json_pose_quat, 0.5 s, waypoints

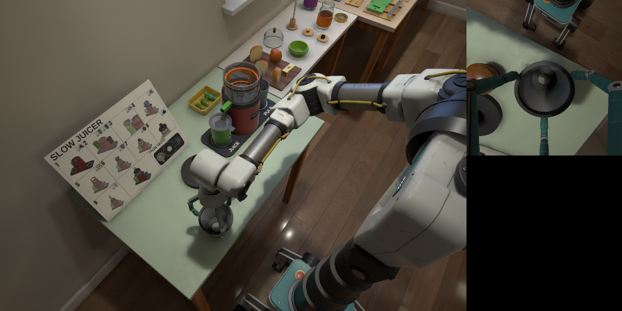R 399 112 89, 0 0 -100, 0 100 0, 108, tips 0 -60 199, 52 30 199, -53 30 200. Base. Camera 105 367 990, 37 -43 -82, -76 -65 0
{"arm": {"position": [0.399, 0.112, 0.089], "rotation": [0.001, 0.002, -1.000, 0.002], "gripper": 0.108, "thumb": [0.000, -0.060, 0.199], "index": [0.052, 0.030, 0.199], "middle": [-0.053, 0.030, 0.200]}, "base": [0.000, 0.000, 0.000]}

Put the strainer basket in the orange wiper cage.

{"arm": {"position": [0.405, 0.101, 0.122], "rotation": [0.004, 0.002, -1.000, -0.002], "gripper": 0.091, "thumb": [0.000, -0.045, 0.198], "index": [0.033, 0.019, 0.198], "middle": [-0.033, 0.019, 0.199]}}
